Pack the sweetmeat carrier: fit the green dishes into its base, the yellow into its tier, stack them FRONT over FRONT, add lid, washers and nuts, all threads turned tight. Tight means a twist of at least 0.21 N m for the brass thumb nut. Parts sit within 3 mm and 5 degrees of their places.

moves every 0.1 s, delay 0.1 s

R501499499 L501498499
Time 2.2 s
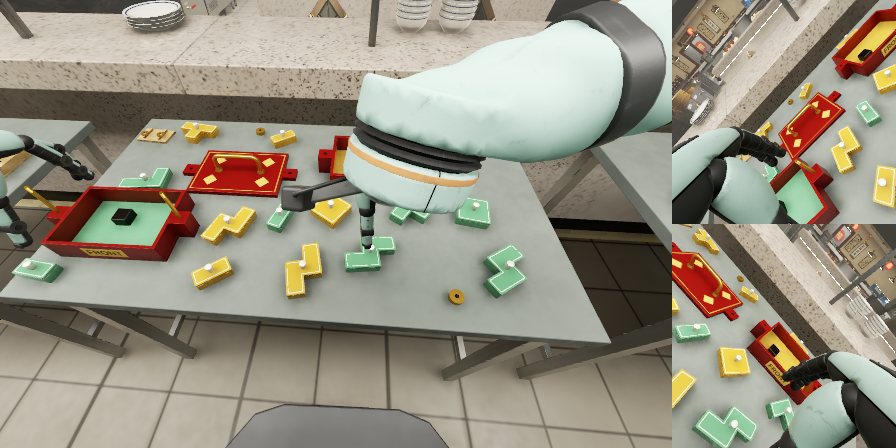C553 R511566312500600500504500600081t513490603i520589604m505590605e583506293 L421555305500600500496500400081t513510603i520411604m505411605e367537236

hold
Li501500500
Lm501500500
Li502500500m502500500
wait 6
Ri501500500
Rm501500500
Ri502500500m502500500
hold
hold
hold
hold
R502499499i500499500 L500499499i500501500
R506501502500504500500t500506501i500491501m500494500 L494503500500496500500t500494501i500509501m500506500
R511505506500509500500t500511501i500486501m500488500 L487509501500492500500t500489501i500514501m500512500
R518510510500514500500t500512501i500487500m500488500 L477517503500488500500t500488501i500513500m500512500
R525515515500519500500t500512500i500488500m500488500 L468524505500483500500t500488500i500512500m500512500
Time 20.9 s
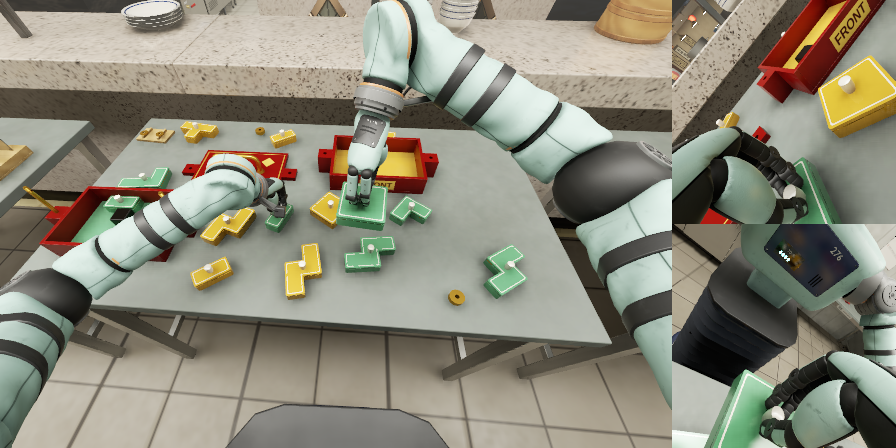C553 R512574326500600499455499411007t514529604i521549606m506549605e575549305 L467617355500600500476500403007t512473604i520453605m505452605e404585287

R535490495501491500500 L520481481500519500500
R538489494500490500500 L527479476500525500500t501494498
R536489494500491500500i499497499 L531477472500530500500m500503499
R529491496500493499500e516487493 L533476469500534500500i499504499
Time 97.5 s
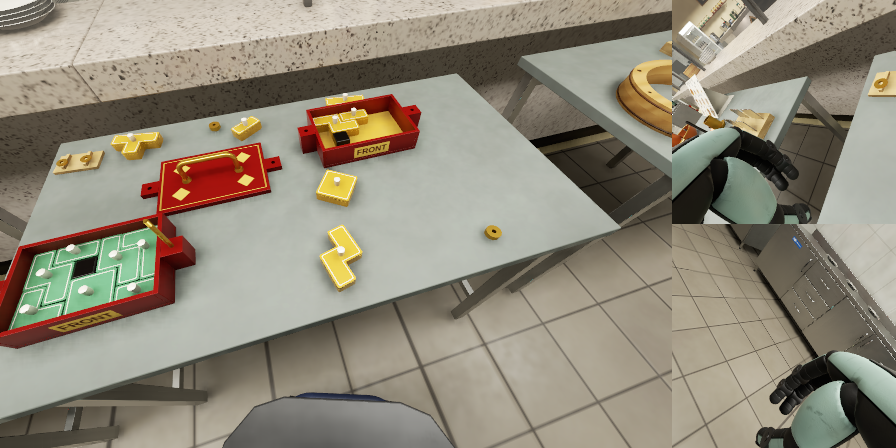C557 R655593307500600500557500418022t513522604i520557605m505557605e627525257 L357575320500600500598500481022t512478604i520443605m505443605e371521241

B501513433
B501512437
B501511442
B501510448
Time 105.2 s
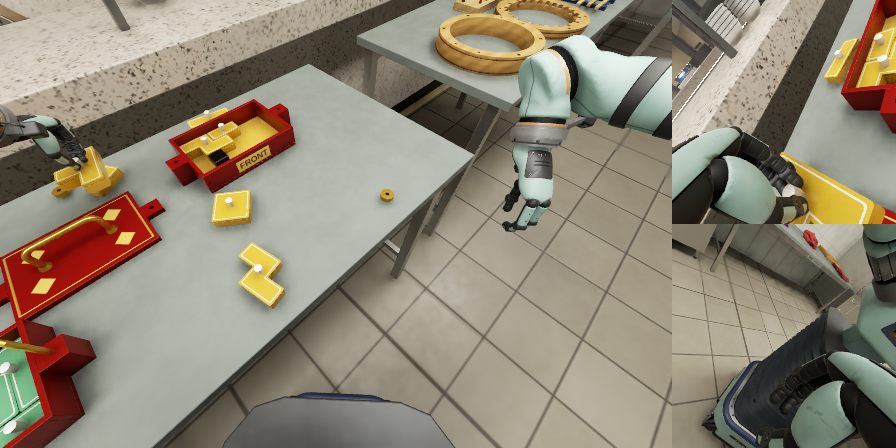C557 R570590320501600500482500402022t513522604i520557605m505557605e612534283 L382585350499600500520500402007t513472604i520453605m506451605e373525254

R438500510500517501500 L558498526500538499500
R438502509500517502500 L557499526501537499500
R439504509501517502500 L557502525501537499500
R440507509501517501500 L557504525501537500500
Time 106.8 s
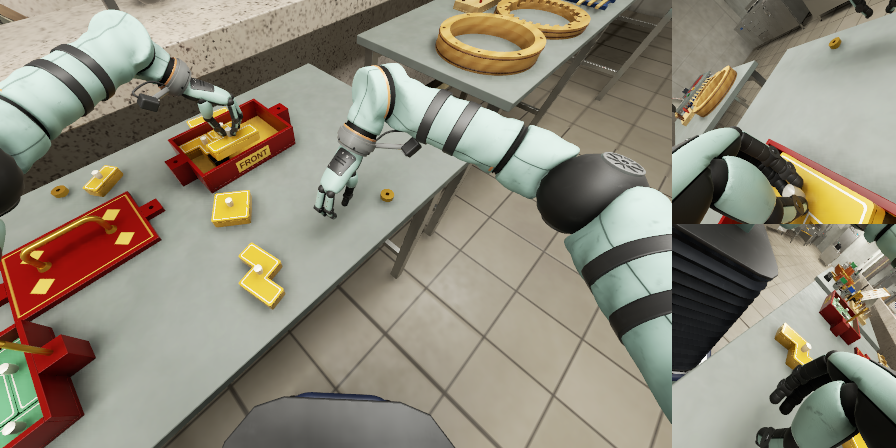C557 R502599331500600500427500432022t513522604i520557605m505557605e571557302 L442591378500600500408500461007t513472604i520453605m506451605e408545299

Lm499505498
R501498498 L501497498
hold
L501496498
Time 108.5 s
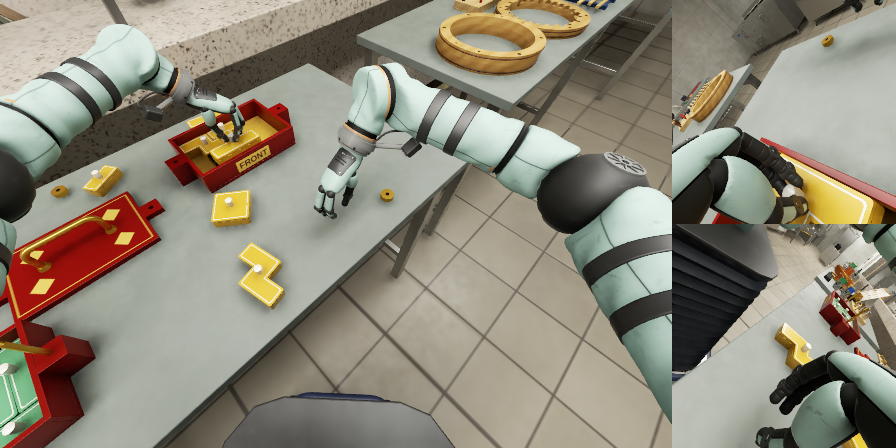C557 R502599331500600500427500432022t513522604i520557605m505557605e572557302 L442596378501600502406502465006t513472604i520454605m505452605e408548299

L501511498
L501511498
L501510498
L501507498
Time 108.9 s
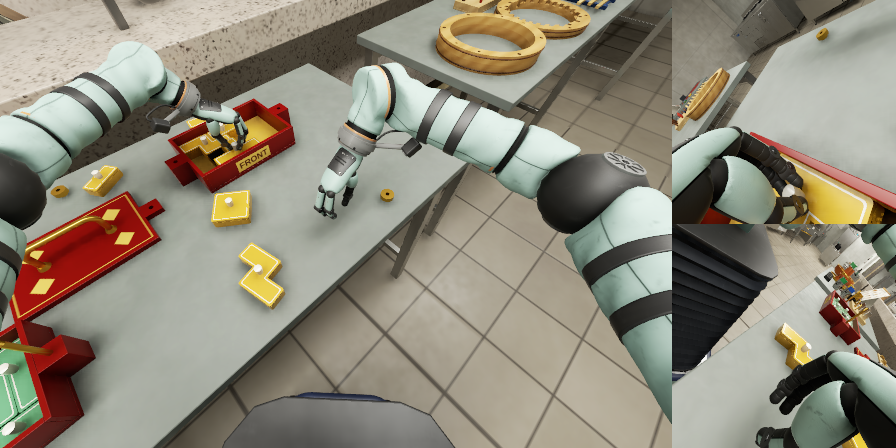C557 R502599331500600500427500432022t513522604i520557605m505557605e572557302 L442602378501600502406502465006t513472604i520454605m505452605e408552299

L501502498
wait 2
Lt500497499i500501500m500502499
Lt499500500i500500501m500501500
Lt500501500i500499500m500499500
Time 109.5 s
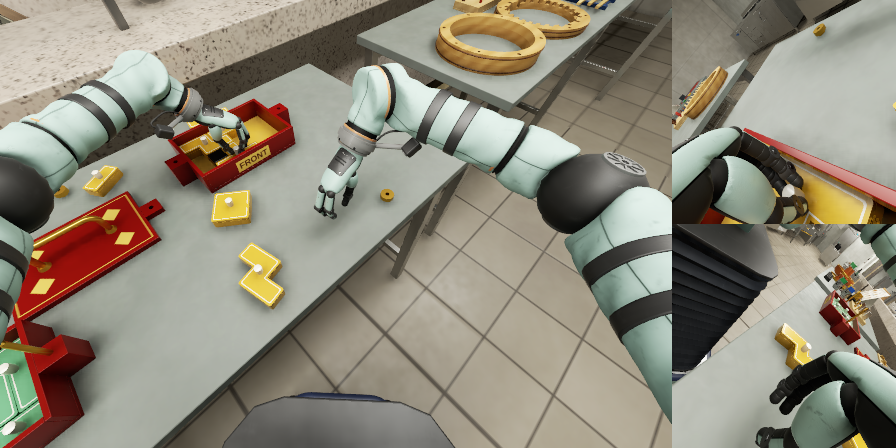C557 R502599331500600500427500432022t513522604i520557605m505557605e572557302 L442604378501600502406502465007t513472604i520453605m505451605e409553299

Lt500502500i500498500m500498500
Lt500502500i500497499m500497500
Lt500503500i500497500m500497500
Li500496500m500496500
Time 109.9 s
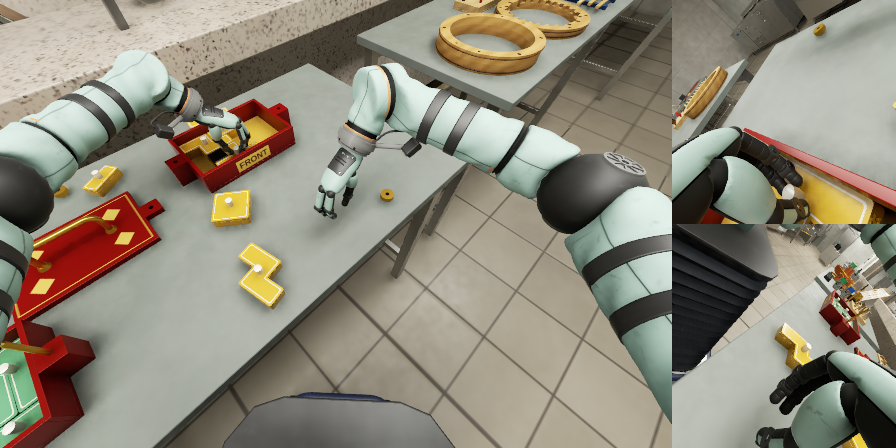C557 R502599331500600500427500432022t513522604i520557605m505557605e572557302 L442604378501600502406502465012t513474605i520451605m505449605e409553299

Li500495500
hold
hold
hold
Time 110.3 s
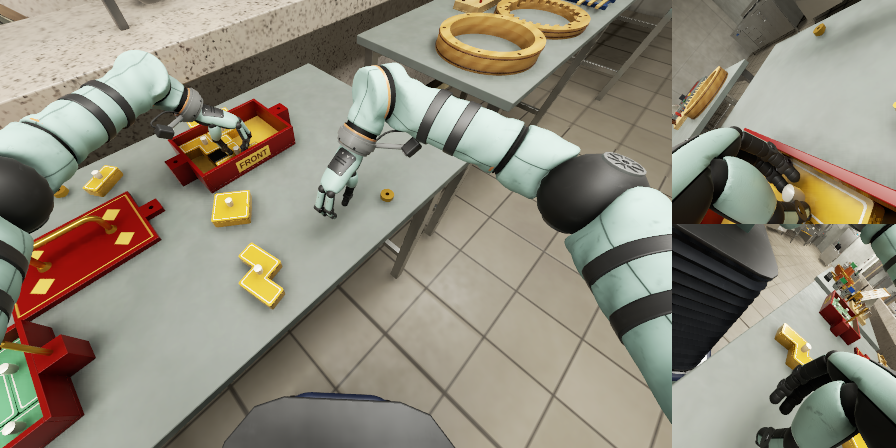C557 R502599331500600500427500432022t513522604i520557605m505557605e572557302 L442604378501600502406502465018t513476605i520446605m505446605e409553299

hold
L501493498
L501484498
L492479496500496500500
L475479492500489500500
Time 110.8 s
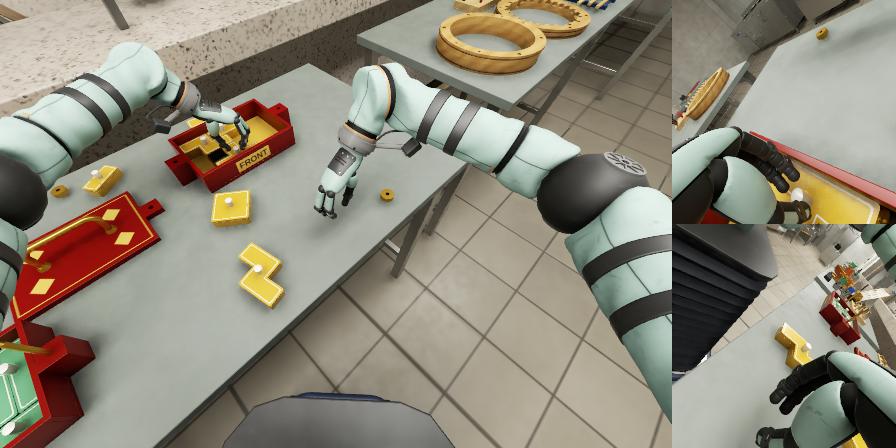C557 R502599331500600500427500432022t513522604i520557605m505557605e572557302 L442600378501600502407502464018t513476605i520446605m505445605e408551299

L459483489499482500500t500502500i500498500m500498500
L447489486499476499500
L442494485500474499500
L441497486500474500500e472488472
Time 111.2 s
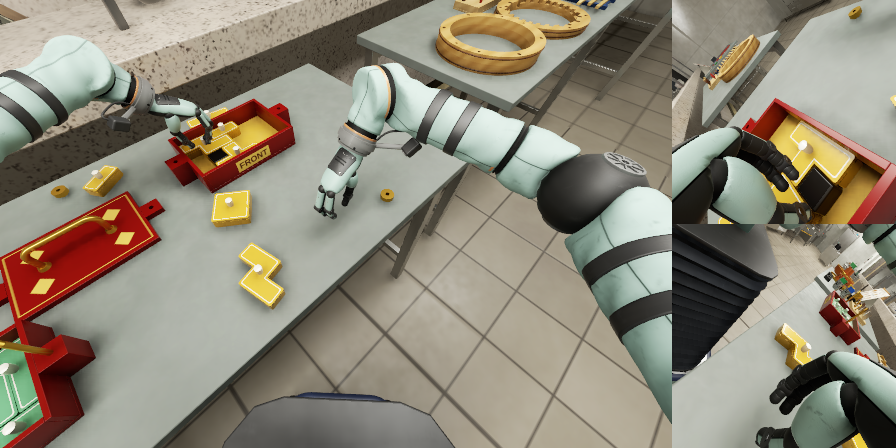C557 R502599331500600500427500432022t513522604i520557605m505557605e572557302 L422595373501600502422502438021t513477604i520444605m505444605e394547289

L441498486499473500500
L441498485499473500500
L441500486499473500500
L441502486499473501500
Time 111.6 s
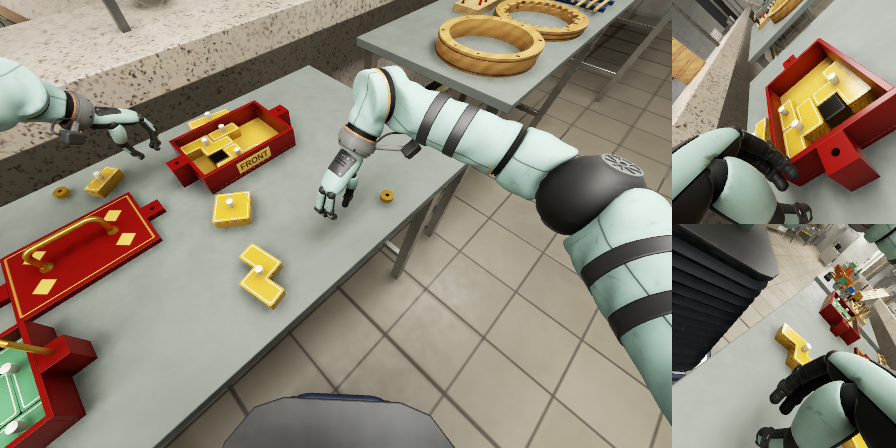C557 R502600332500600500427500432022t513522604i520557605m505557605e572557302 L395596368501600501454501411022t513478604i520444605m505444605e382542276

L445505487499475501500
L453508488500479501500
L463510490500484501500
L475508494500489500500
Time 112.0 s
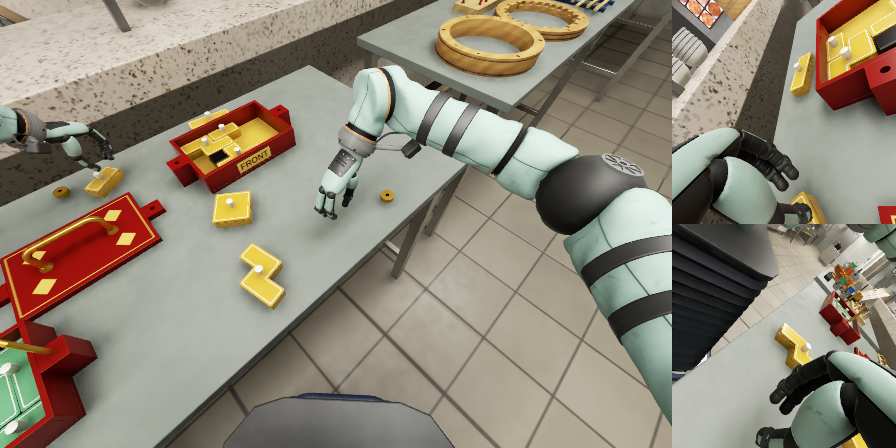C557 R502600332500600500427500432022t513522604i520557605m505557605e572557302 L372599363500600500488500401022t513478604i520444605m505444605e377540269

L487505496500493500500
L496501497500497501500
hold
hold
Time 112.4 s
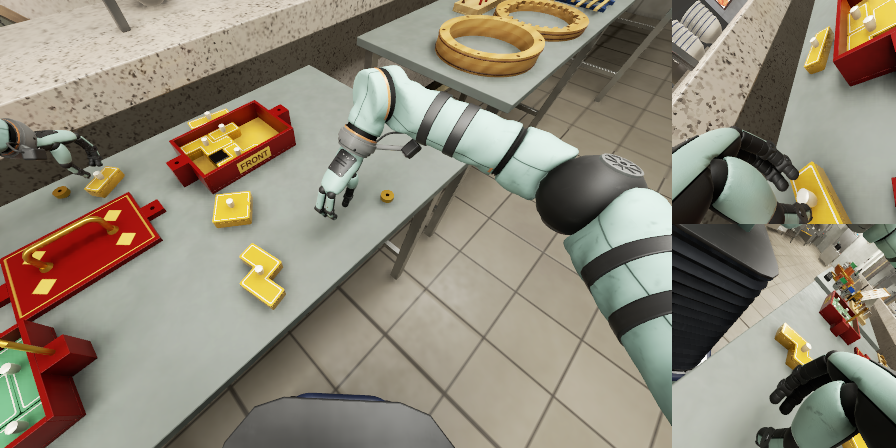C557 R502600332500600500427500432022t513522604i520557605m505557605e572557302 L366602361500600500496500400022t513478604i520444605m505444605e376541267

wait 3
L502498500
hold
L501498499
hold
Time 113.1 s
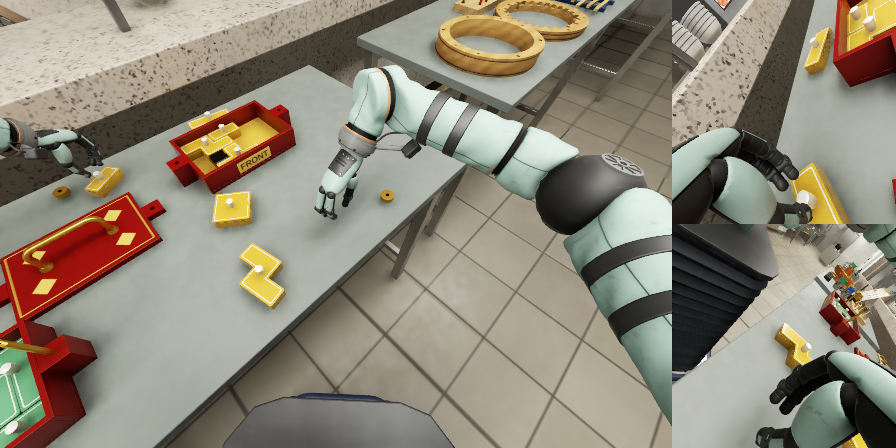C557 R502600332500600500427500432022t513522604i520557605m505557605e572557302 L367602362500600500496500400022t513478604i520444605m505444605e376541268

hold
L501503499
L501508499e503504506
L501510499
L501508499
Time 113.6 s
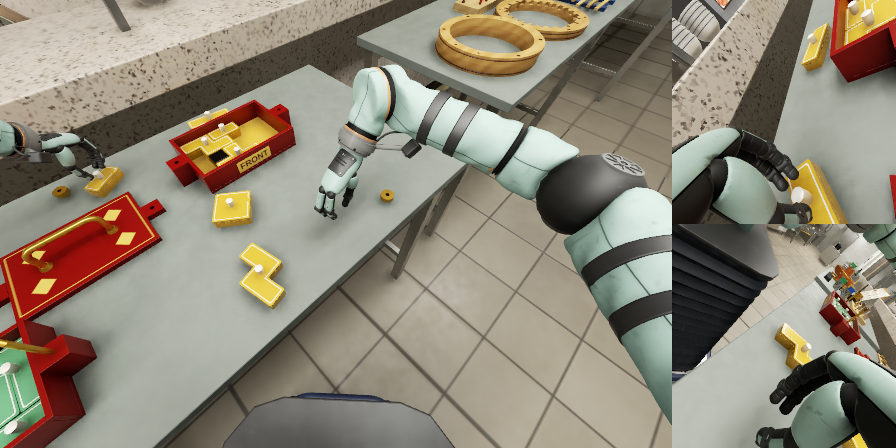C557 R502599332500600500427500432022t513522604i520557605m505557605e572557302 L366605361500600500496500400022t513478604i520444605m505444605e377541268

L502503499
hold
L501498498
Lt500497500i500503500m500503500
Lt500494500i500505500m500505500
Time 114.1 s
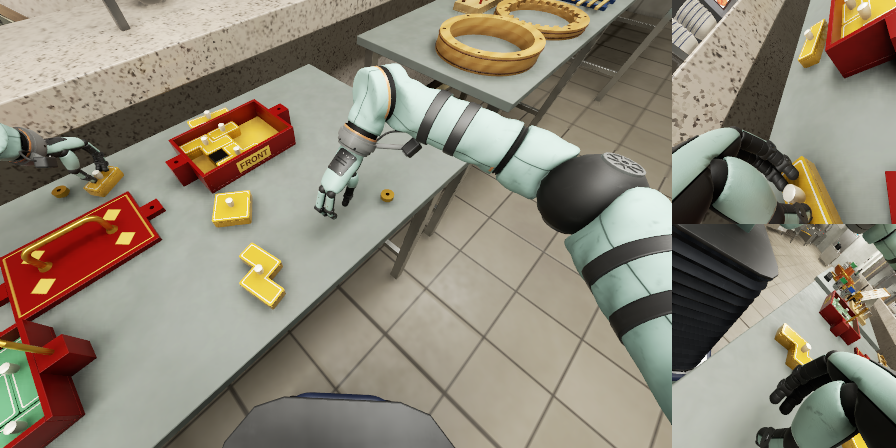C557 R502599332500600500427500432022t513522604i520557605m505557605e572557302 L367606362500600500496500400022t513478604i520444605m505444605e377542269

Lm500505500
Lt500495500i500505500m500505500
Lt500495500i500505500m500505500
Lt500495500i500505500m500505500
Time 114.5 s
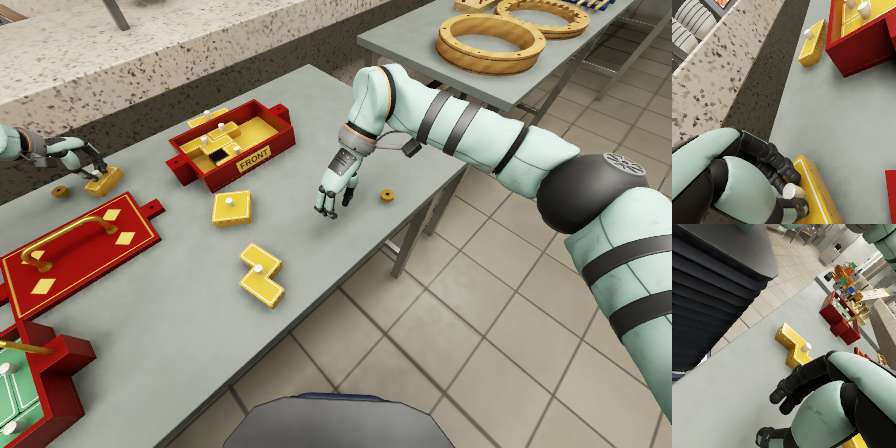C557 R502599332500600500427500432022t513522604i520557605m505557605e572557302 L366606361500600500496500400011t513472605i520449605m505449606e377542269

Lt500501500m500501500
Lt500495498i499502499m500502498
Lt501491497i499502499m500504498
Lm500503498
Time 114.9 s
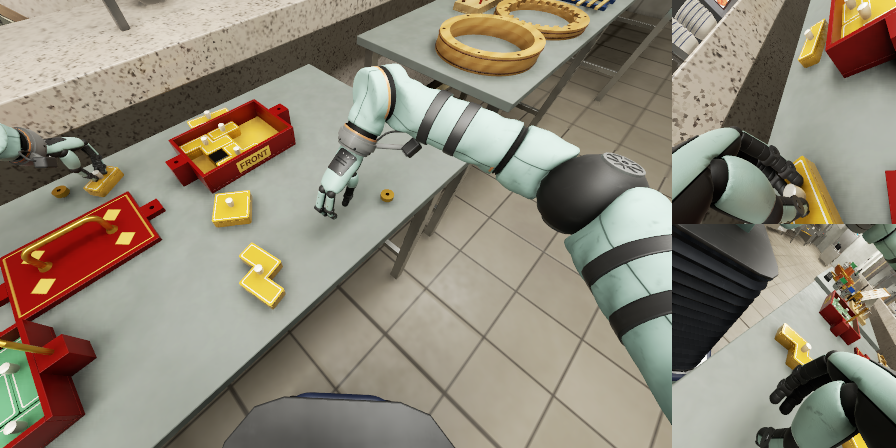C557 R502599332500600500427500432022t513522604i520557605m505557605e572557302 L366606361500600500496500400008t513472605i521452606m505451606e377542269

Li499503499m500504499
Lm500504498
hold
L501496499
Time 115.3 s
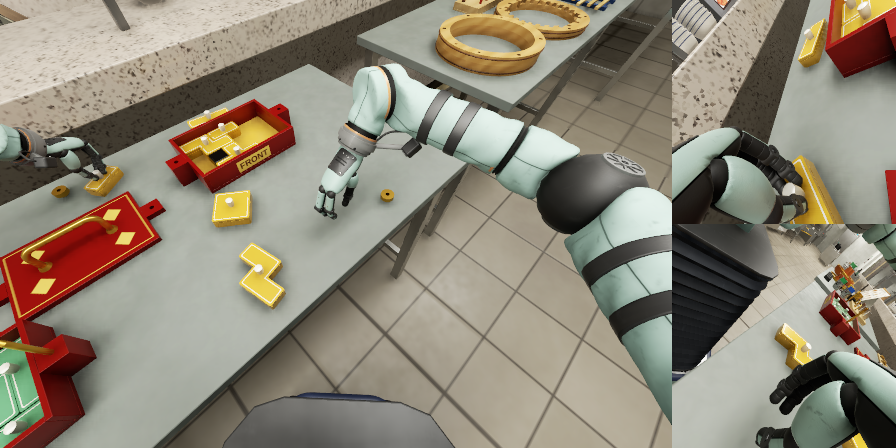C557 R502599332500600500427500432022t513522604i520557605m505557605e572557302 L366606361500600500496500400007t513471605i520452605m505451606e377542269

L502490498500498500500
L503482497500496500500
L507474493500489500500
L511470488500481500500
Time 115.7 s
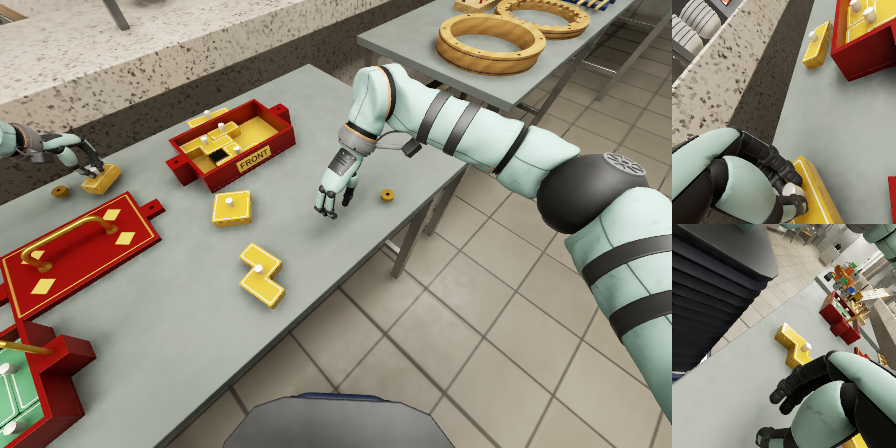C557 R502599332500600500427500432022t513522604i520557605m505557605e572557302 L367603361500600500499500400007t513471605i520452605m505451605e377540267

L512468486500477500500
L512470487500477500500
L509477491501481500500
L506484494501487500500
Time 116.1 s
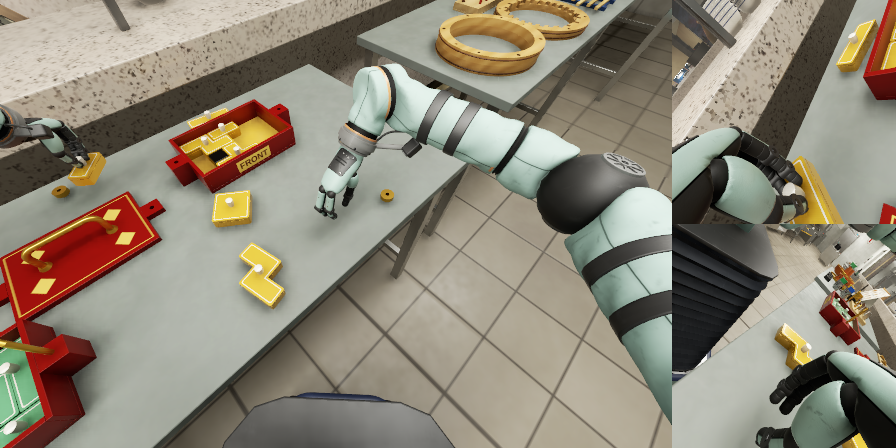C557 R502599332500600500427500432022t513522604i520557605m505557605e572557302 L371590356500600500530500405007t513471605i520452605m505451605e375530261

L503491496
L502496498499498499500
hold
L501498499500500500500
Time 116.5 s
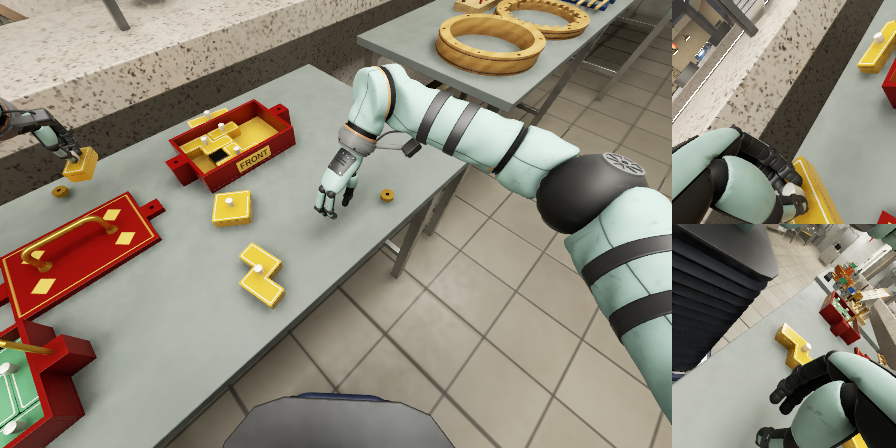C557 R502599332500600500427500432022t513522604i520557605m505557605e572557302 L373587355500600500542500409007t513471605i520452605m505451605e375528260

hold
hold
B504496500
B510490500
B517483501
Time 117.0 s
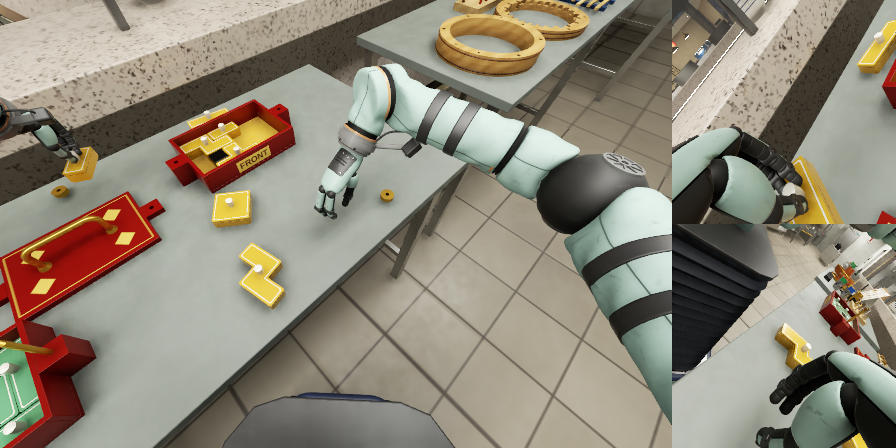C557 R502599332500600500427500432022t513522604i520557605m505557605e573557303 L373587355500600501542500409007t513471605i520452605m505451605e375528260

Lt499493498m500504499 B523476501
B530470501
B535465500
B539461501
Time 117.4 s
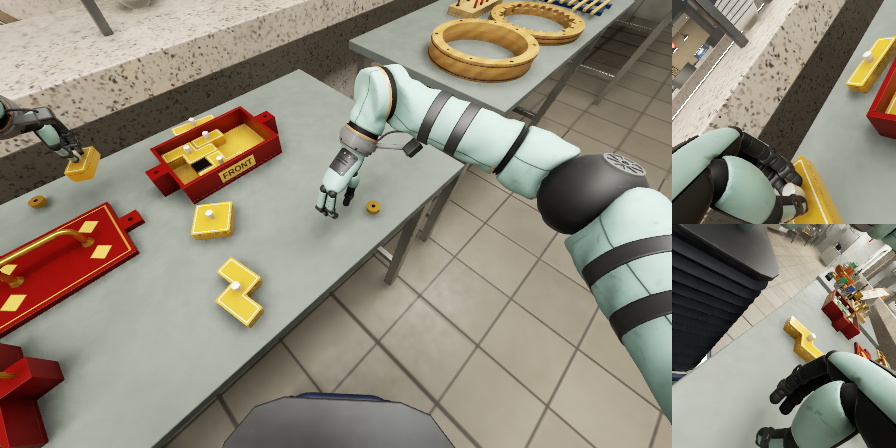C557 R503599332500600500427500432022t513522604i520557605m505557605e573557303 L373587355500600500542500409007t513471605i520452605m505451606e375529261

B542458501
B545455501
B547453501
B548452501
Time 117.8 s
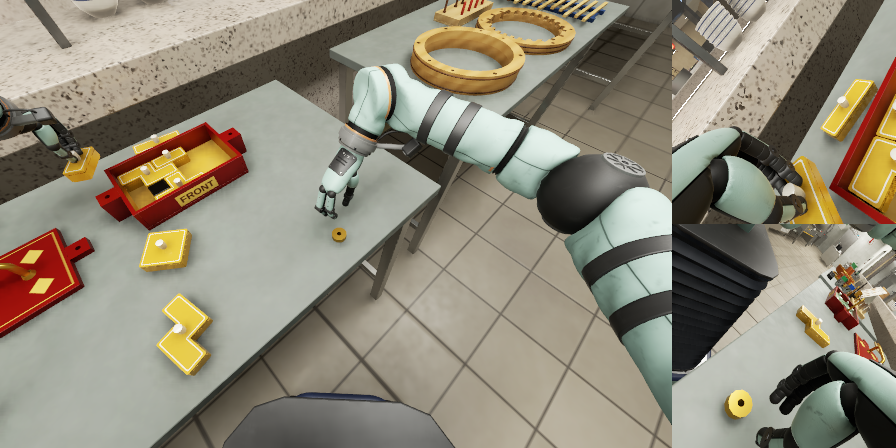C557 R502599332500600500427500432022t513522604i520557605m505557605e572557302 L373587355500600500542500409007t512471605i520452605m505451606e375528260

B547453501
B545455501
B542458501
B538462501
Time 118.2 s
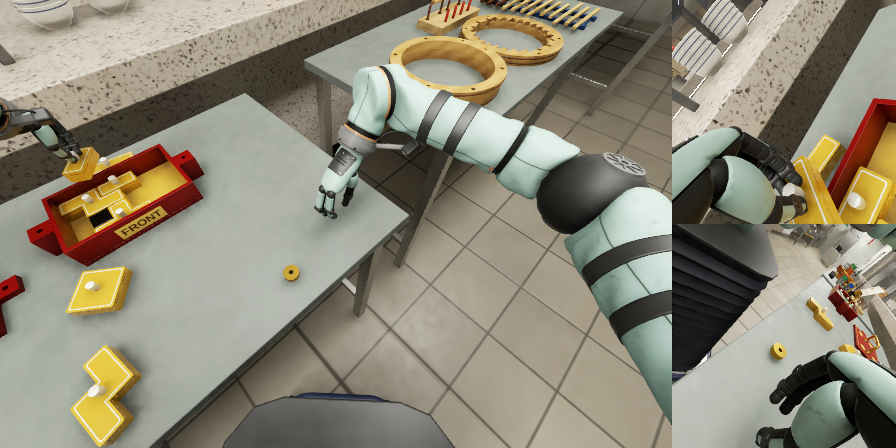C557 R502599331500600500427500432022t513522604i520557605m505557605e571557301 L372587355500600500542500409007t512471605i520452605m505451606e374528259

B533467501
B528472501
B522478501
B515485500
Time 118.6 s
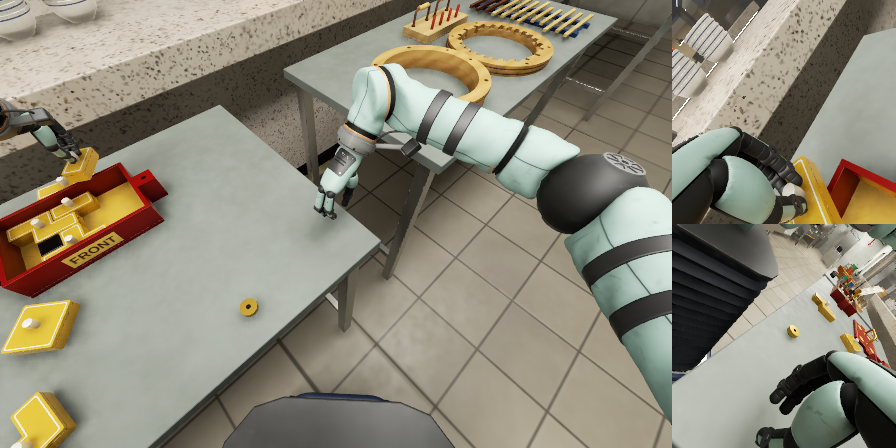C557 R501599331500600500427500432022t513522604i520557605m505557605e571557301 L372587354500600500542500409007t512471605i520452605m505451606e374528259

B508492500
hold
hold
hold
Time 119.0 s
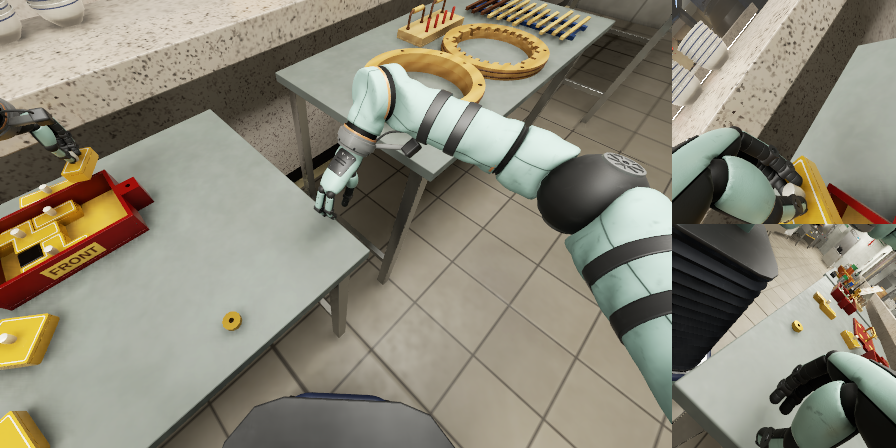C557 R501599331500600500427500432022t513522604i520557605m505557605e571557301 L372587354500600500542500409007t512471605i520452605m505451606e374528259

L502498500
hold
Lt501493498
hold
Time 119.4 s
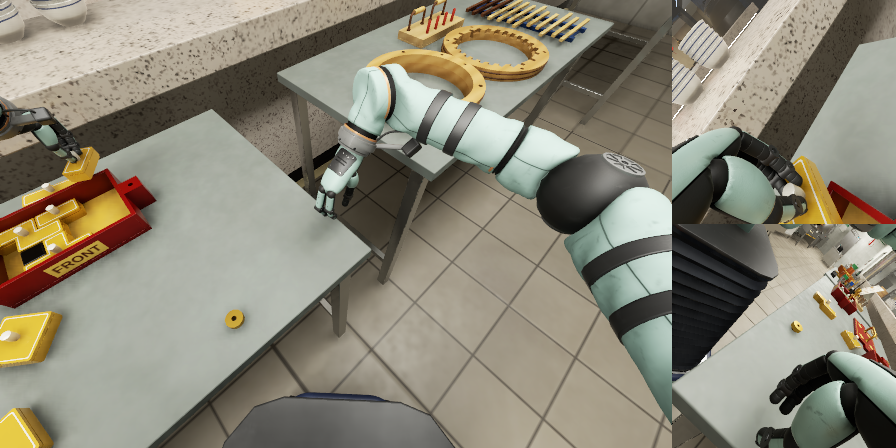C557 R502599332500600500427500432022t513522604i520557605m505557605e572557302 L373587355500600500542500409007t512471605i520452605m505451606e375528260

hold
hold
hold
R501493498 L503499497500496500500
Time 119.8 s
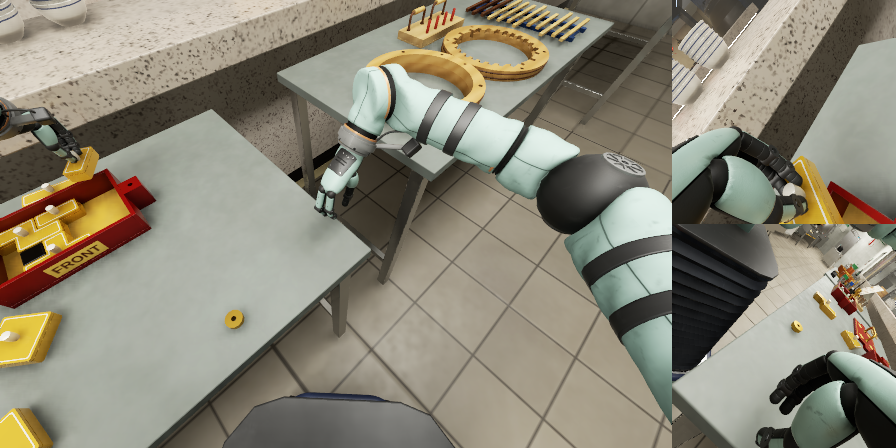C557 R502599332500600500427500432022t513522604i520557605m505557605e572557302 L373587355500600500542500409007t513471605i520452605m505451606e375528260

R501487498 L505501495500491500500
R502484498 L507502492501486500500
R502485497 L509504489501482500500
R501490498 L510505488501480500500
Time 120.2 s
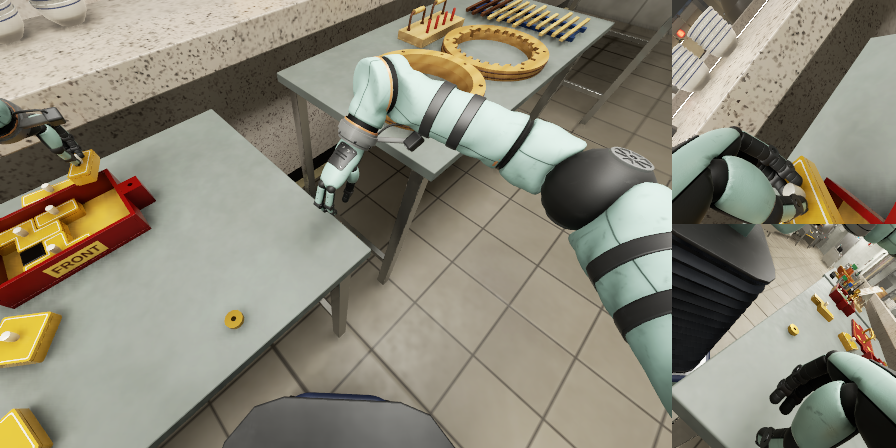C557 R502595331500600500427500432022t513522604i520557605m505557605e572554302 L374588353500600501553501415007t513471605i520452605m505451606e375528260

L510505489501481499500
L507504492500485499500
L505501494500489500500
L503499496
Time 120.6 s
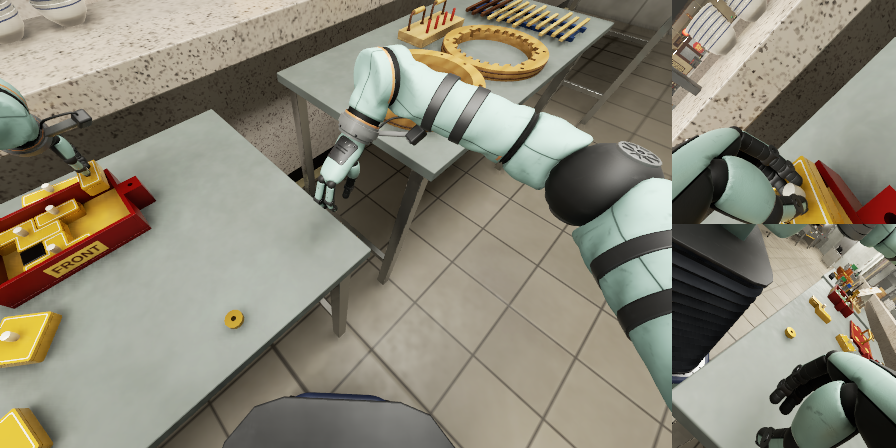C557 R502593331500600500427500432022t513522604i520557605m505557605e572553302 L378591349501600502574501433007t513471605i520452605m505451606e375529261

hold
hold
R501499498
L501498499500499500500
L501498498500499501500
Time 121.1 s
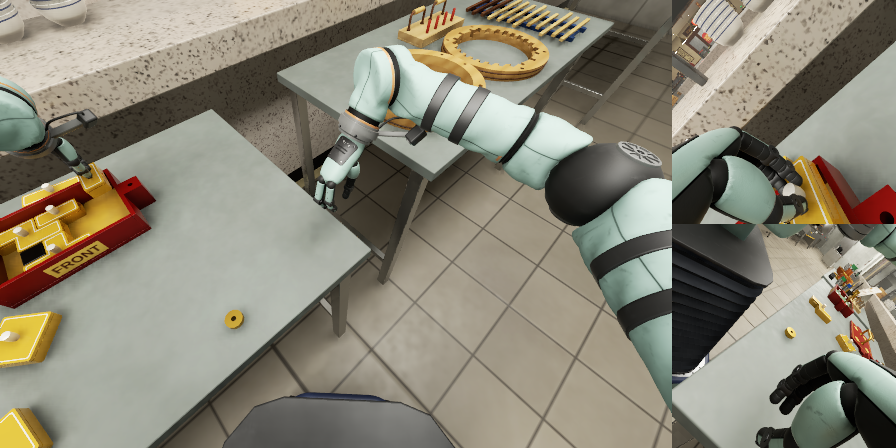C557 R502593331500600500427500432022t513522604i520557605m505557605e572553302 L378591348501600502577501436007t513471605i520452605m505451606e375529262

L502498497499498503500
L502499497499498503500
L501500498
L501501498
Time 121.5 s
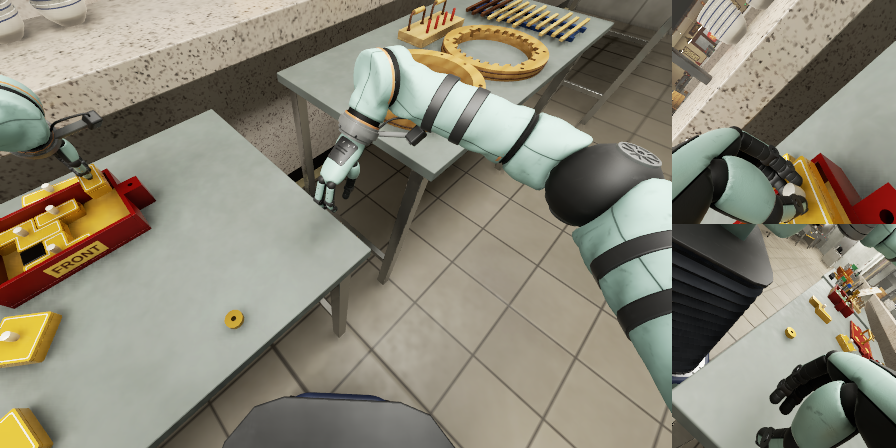C557 R502593331500600500427500432022t513522604i520557605m505557605e572553302 L378592348498600501579503438007t513471605i520452605m505451606e375529262

L501503498
L501506499
L501508500
L500509500
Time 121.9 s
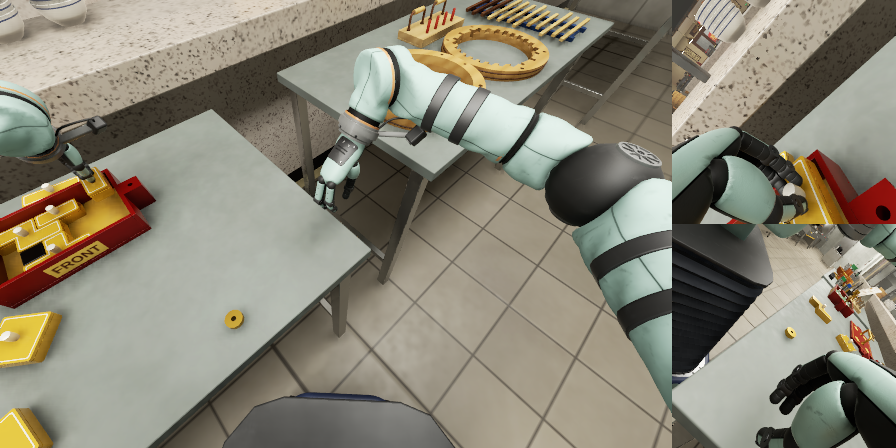C557 R502593331500600500427500432022t513522604i520557605m505557605e572553302 L378594347498600501579503438007t513471605i520452605m505451606e376530263

L500511499
L501512499
L502512500
L502510500500500500500
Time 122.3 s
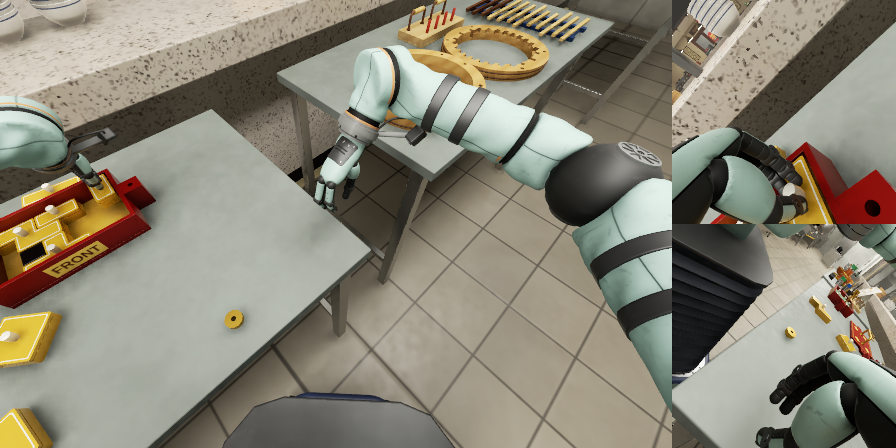C557 R502593331500600500427500432022t513522604i520557605m505557605e572553302 L378600348497600501579503438007t513471605i520452605m505451606e376532264

L501508500
L501504500
L501500499
hold
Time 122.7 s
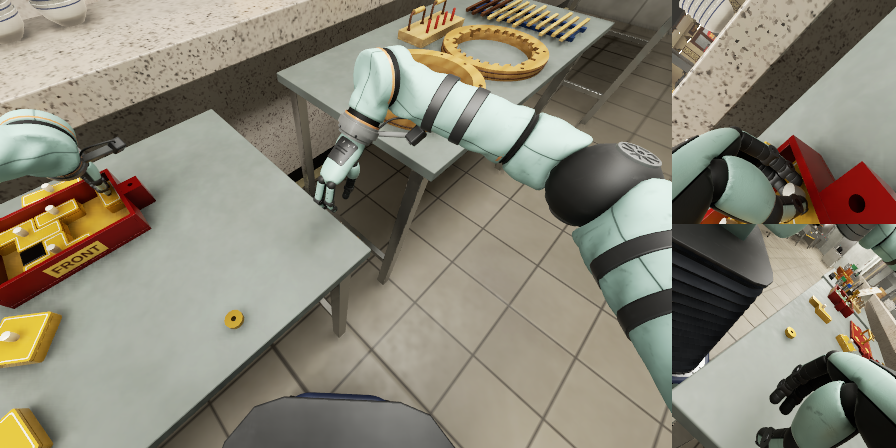C557 R502593331500600500427500432022t513522604i520557605m505557605e573553302 L378604348498600501579502438007t513471605i520452605m505451606e376534266

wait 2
Lt500496499i500501500m500502499
Lt500499500i500500501m500501500
Lt500501500i500499500m500499500
Lt500502500i500498500m500498500
Lt500502500i500498499m500497500
Lt500503500i500497500m500497500
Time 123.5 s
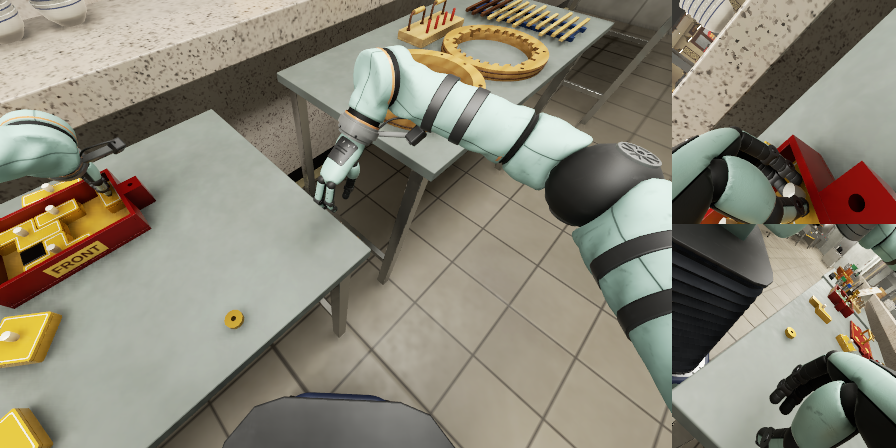C557 R502593331500600500427500432022t513522604i520557605m505557605e572553302 L378604348498600501579502438011t513473605i520450606m505449606e376534266

Lt500504500i500496500m500496500
Lt500503500
Lt500501500
Lm500500499
hold
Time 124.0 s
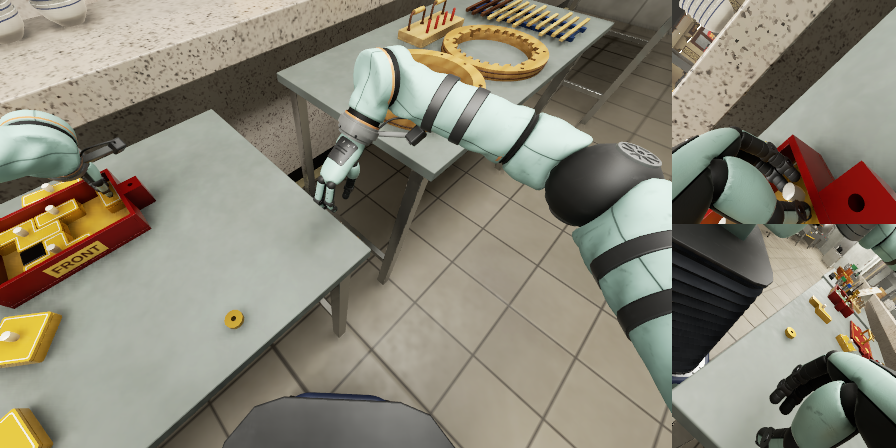C557 R502593331500600500427500432022t513522604i520557605m505557605e572553302 L378604348498600501579502438018t513476605i520446606m505445605e376534266

hold
L501494499
L501486499
L495481499500495500500
L484481501500487500500
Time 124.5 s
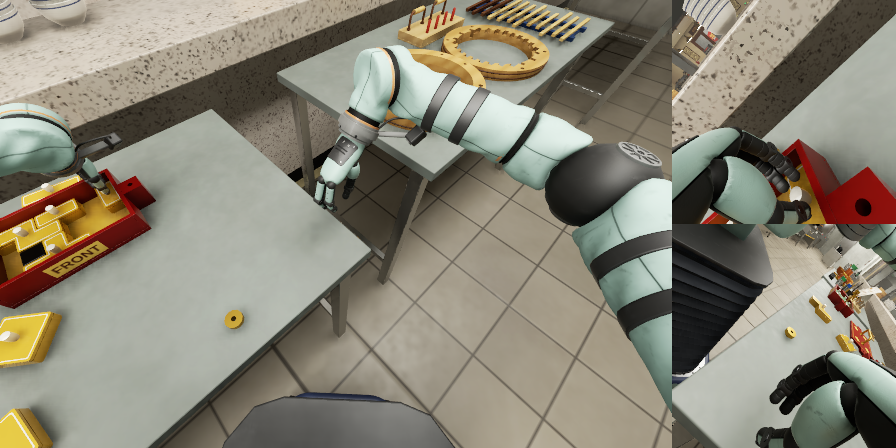C557 R502593331500600500427500432022t513522604i520557605m505557605e572553302 L377600348498600501581502441018t513476605i520446606m505446605e376532265

L472485502500479499500t500502499i500498499m500498500
L463490504500472499500e509502517
L458495504500467500500t500502500i500498500e513507524
L457498505500466500500e517513530
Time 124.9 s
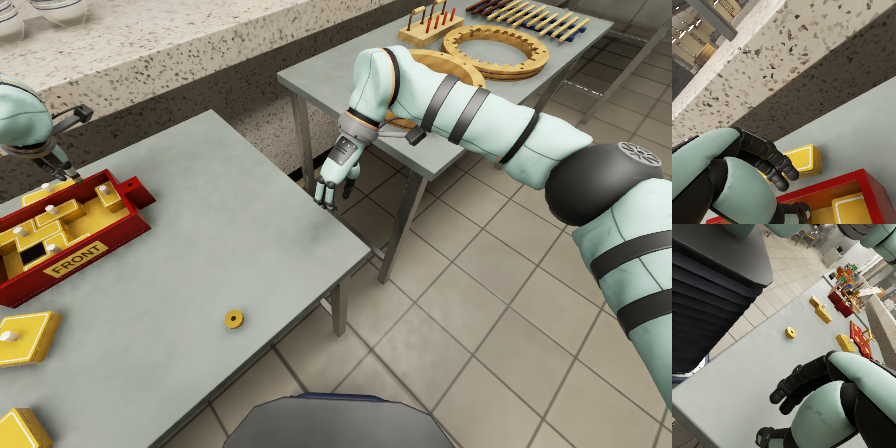C557 R502593331500600500427500432022t513522604i520557605m505557605e572553302 L362596350499600500597501478021t513478604i520444605m505444605e379533271

L460503504500469500500e521516534
L466507503500473501500
L474509501500479501500
L483508500501486501500
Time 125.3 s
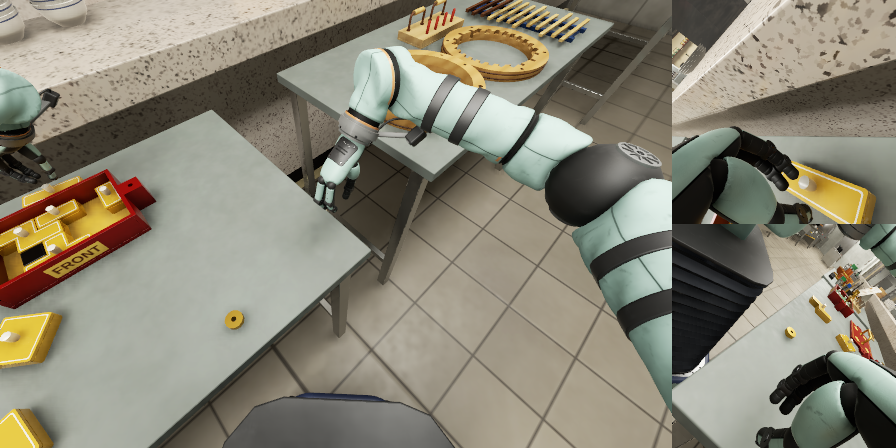C557 R502593331500600500427500432022t513522604i520557605m505557605e573553302 L347599352501600499599499516022t513478605i520443605m505444605e386538281

L491504499501492501500
hold
L501498498
L501498498500500501500
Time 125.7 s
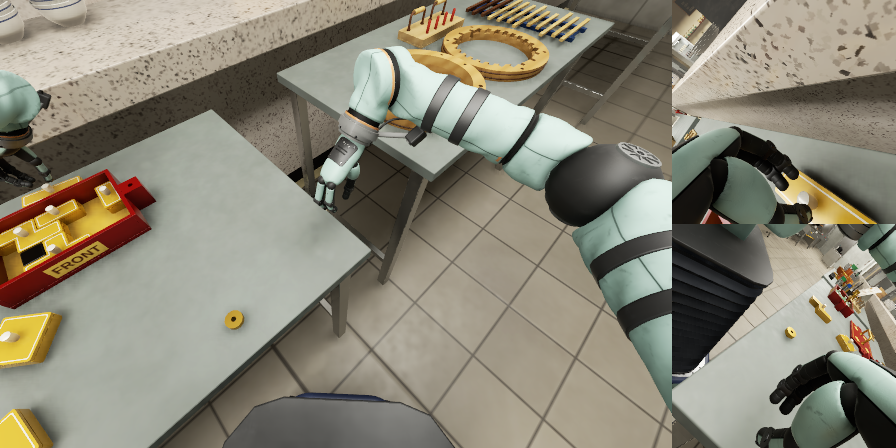C557 R502593331500600500427500432022t513522604i520557605m505557605e573554302 L343601352501600500597499526022t513478605i520443605m505444605e391544287

hold
hold
L502503497
L503508497
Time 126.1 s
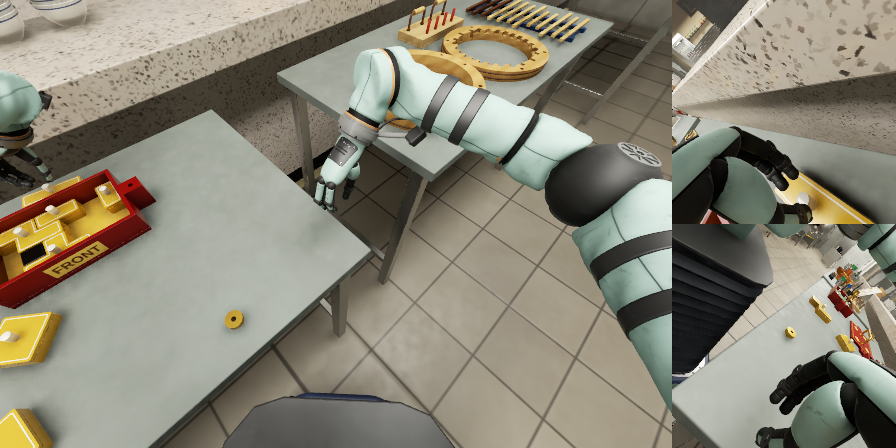C557 R502593331500600500427500432022t513522604i520557605m505557605e572554302 L343602352500600500597500526022t513478605i520443605m505444605e392544288

L502509497
L502508497
L502504498
hold
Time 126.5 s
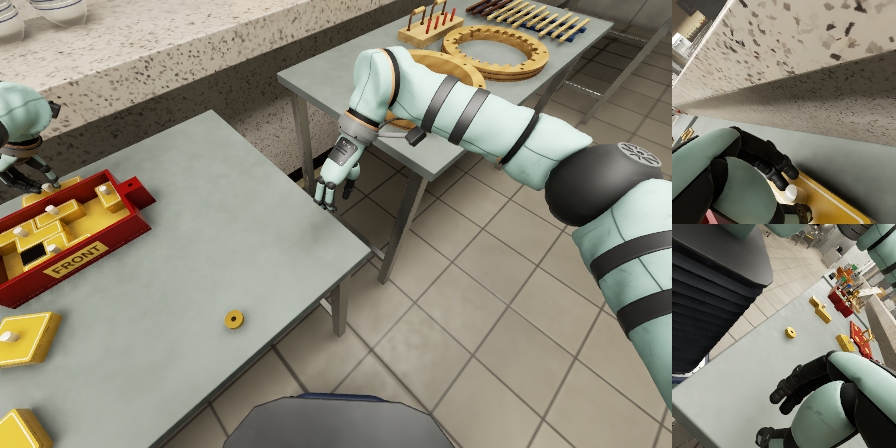C557 R502593331500600500427500432022t513522604i520557605m505557605e573554302 L344606352500600500597500526022t513478605i520443605m505444605e392546288

hold
Lt500496500i500504500m500503500
Lt500494500i500506500m500505500
Li500506500m500505500
Lt500495500i500506500m500505500
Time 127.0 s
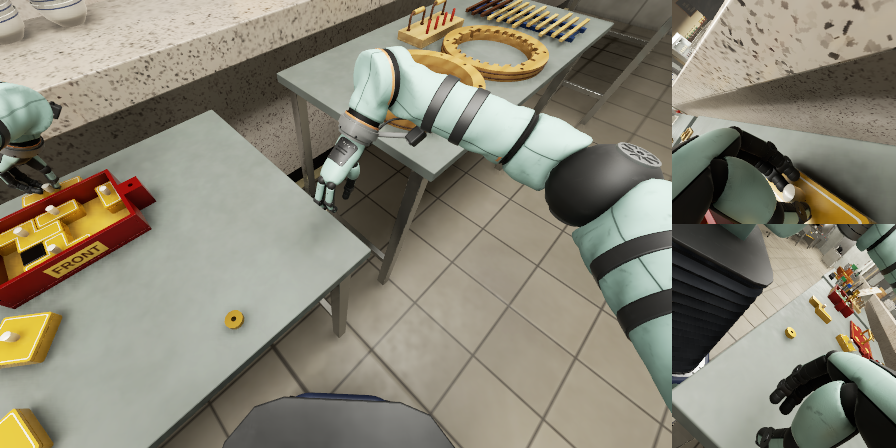C557 R502593331500600500427500432022t513522604i520557605m505557605e573554302 L344607352500600500597500526014t513474605i520447606m505447605e392547288

Lt500495500i500506500m500505500
Lt500495500i500506500m500505500
Lt500500499i499507500m500500499
Lt500495498i499503498m500502498
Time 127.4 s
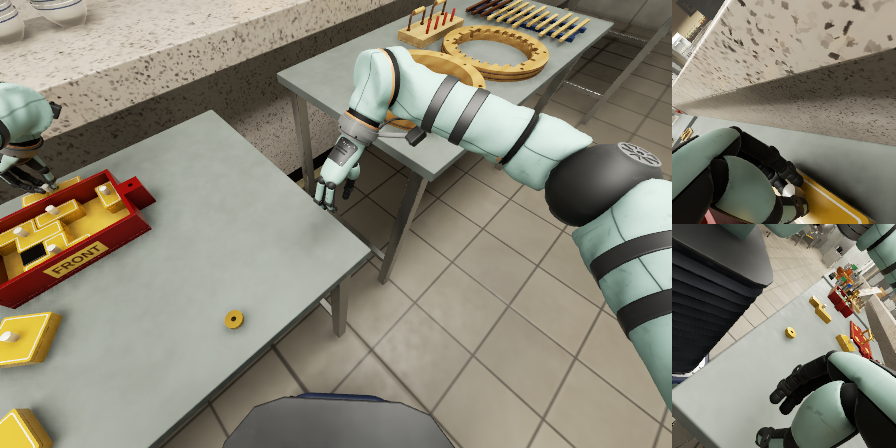C557 R502593331500600500427500432022t513522604i520557605m505557605e572554302 L344606352500600500597500526008t513472605i521453606m506451606e392547288

Lt501490497i499503498m500504498
Lt501492498i499500499m500503499
hold
Lt501494498i499502499
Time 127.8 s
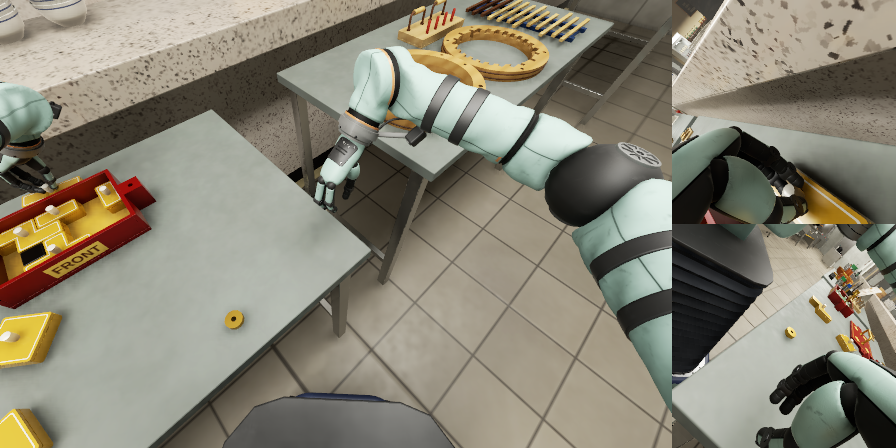C557 R502593331500600500427500432022t513522604i520557605m505557605e573554302 L344607352500600500597500526007t513471605i520453606m506450605e392547288

hold
hold
hold
hold
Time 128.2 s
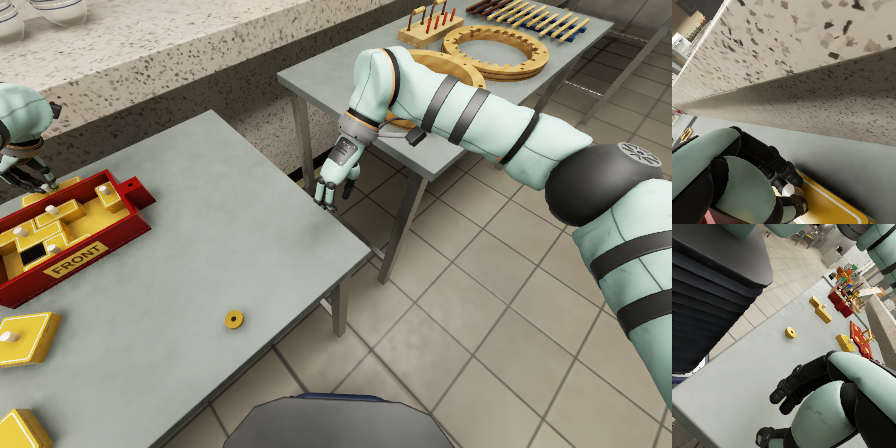C557 R502593331500600500427500432022t513522604i520557605m505557605e573554302 L344607352500600500597500526007t513471604i520453605m506450605e392547288

L502497496
Li499503499
hold
L502497498
